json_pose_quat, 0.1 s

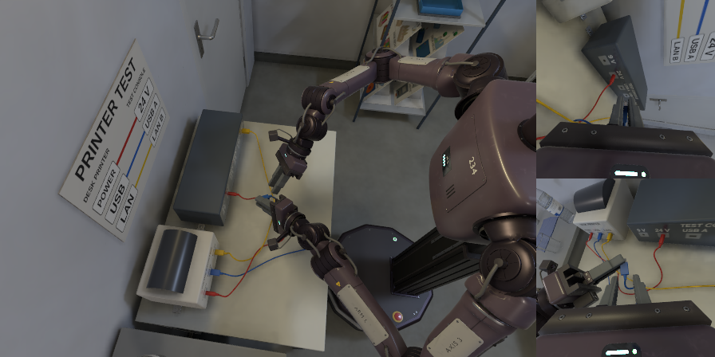R 538 -19 169, 40 56 -73, 38 -82 -42, 26. L 574 26 145, 76 -53 -37, 18 -39 91, 8. Base. Camera 491 409 1027, 7 -47 -88, -99 -15 0
{"right": {"position": [0.538, -0.019, 0.169], "rotation": [0.267, -0.919, -0.132, -0.258], "gripper": 0.026}, "left": {"position": [0.574, 0.026, 0.145], "rotation": [0.464, 0.772, 0.303, 0.313], "gripper": 0.008}, "base": [0.000, 0.000, 0.000]}

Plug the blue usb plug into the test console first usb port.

{"left": {"position": [0.575, 0.025, 0.144], "rotation": [0.463, 0.772, 0.303, 0.313], "gripper": 0.000}}
